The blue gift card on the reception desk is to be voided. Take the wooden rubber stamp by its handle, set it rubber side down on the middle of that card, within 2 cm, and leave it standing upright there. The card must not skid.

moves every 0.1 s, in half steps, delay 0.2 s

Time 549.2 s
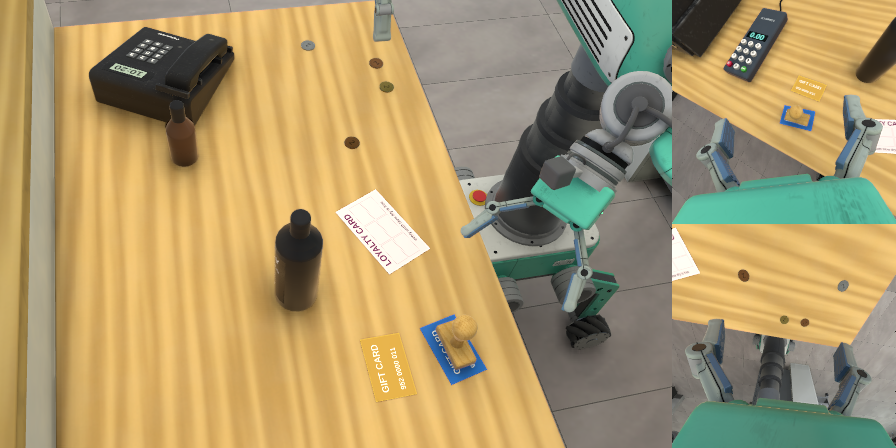C555 R527668461500600500480500598116e546611544 L564669353450567445426500567116e656646331

hold
hold
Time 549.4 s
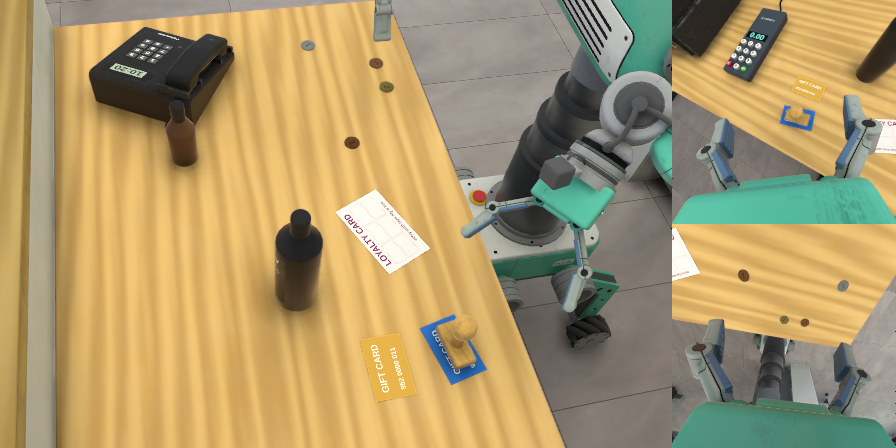C555 R527668461500600500480500598116e546611544 L564669353450567445426500567116e656646331

done
